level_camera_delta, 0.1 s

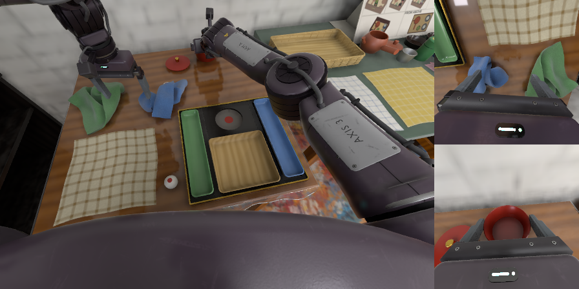R -46 423 717, -17 54 82, 98 0 20, 99. L -265 367 383, 0 100 0, -100 0 0, 110. Base. Head 0 60. Camera 1169, 0 87 50, 100 0 0

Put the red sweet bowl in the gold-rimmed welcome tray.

R504475489500500500497 L500500500500500500500
